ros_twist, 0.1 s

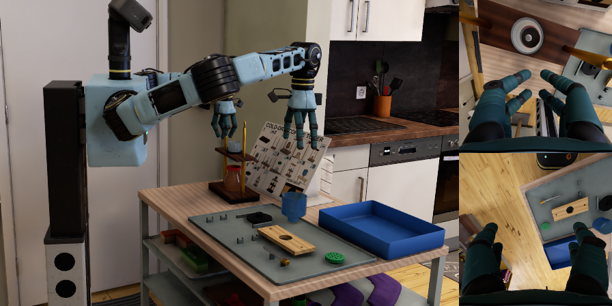R 524 -231 1214, 0 0 -100, 0 100 0, 112, tips 19 -66 131, 19 66 131, -19 66 131, -19 -66 131. L 437 459 1088, 0 1 -100, 50 -86 -1, 13, tips 19 15 131, 19 -14 131, -19 -14 130, -19 13 131. Base. Camera 89 -1596 1509, 17 96 -23, 98 -17 3

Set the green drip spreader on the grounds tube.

right_twist: {linear: {x: 0.000, y: 0.000, z: 0.000}, angular: {x: 0.00, y: 0.00, z: 0.00}}
right_gripper: {position: 0.112}
right_thumb: {thumb_x: 0.000, thumb_y: 0.000, thumb_z: 0.000}
right_index: {index_x: 0.000, index_y: 0.000, index_z: 0.000}
right_middle: {middle_x: 0.000, middle_y: 0.000, middle_z: 0.000}
right_ring: {ring_x: 0.000, ring_y: 0.000, ring_z: 0.000}
left_twist: {linear: {x: -0.063, y: -0.076, z: 0.002}, angular: {x: 0.00, y: 0.00, z: 0.00}}
left_gripper: {position: 0.014}
left_thumb: {thumb_x: 0.000, thumb_y: 0.000, thumb_z: 0.000}
left_index: {index_x: 0.000, index_y: -0.009, index_z: -0.001}
left_middle: {middle_x: 0.000, middle_y: 0.000, middle_z: 0.000}
left_ring: {ring_x: 0.000, ring_y: 0.000, ring_z: 0.000}
cmd_vel: {linear: {x: 0.000, y: 0.000}, angular: {z: 0.00}}
